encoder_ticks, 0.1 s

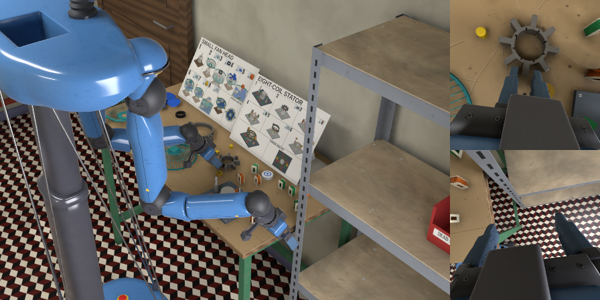R joints 52 -5 111 23 -87 -50, 387 -467 115, 50 0 -87, 0 -100 0, 94. L joints -24 0 89 -14 -58 26, 527 70 30, 55 -2 -84, -3 -100 0, 23. Torso joints 758. Base. Camera -591 -1430 1403, 50 65 -57, 79 -61 0
2641,1987,3312,2314,1062,1485,94,1779,2048,3061,1889,1383,2346,23,758,0,0,2048

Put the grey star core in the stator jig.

2642,1986,3313,2315,1062,1484,94,1784,2061,3027,1889,1404,2347,23,758,0,0,2048
